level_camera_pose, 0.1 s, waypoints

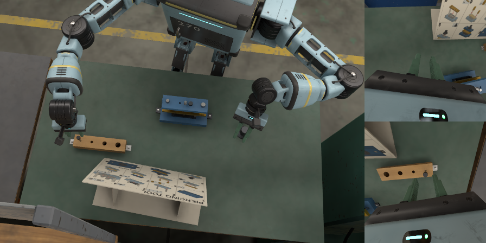R -335 1364 441, 0 100 -7, -100 0 -3, 37. L 284 1283 414, -25 82 -52, -90 0 43, 25. Base. Camera 2349, 5 94 34, 100 -5 0
R416841360500600493400500497037 L571821353475582448410500543025 B500500500

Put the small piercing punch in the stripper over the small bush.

R416847360500600493400500496037 L571821353474582449410500544025
